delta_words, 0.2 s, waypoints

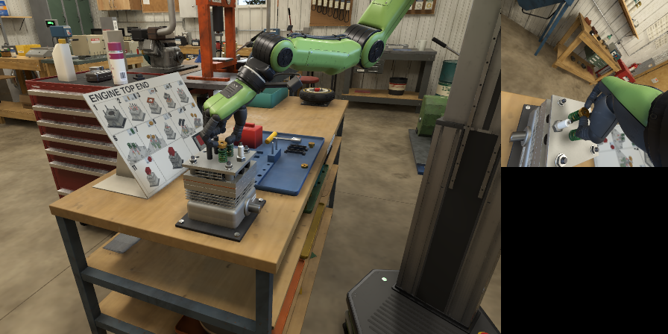R -66 238 626, -21 97 14, -77 -7 -63, 10, tips 17 29 107, 18 63 109, 6 45 64, -10 42 58. Base. Camera 1240, 0 42 91, 100 1 0

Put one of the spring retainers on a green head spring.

R right 0 open 6t499495501i499505499m500500501r500500500 B500500500
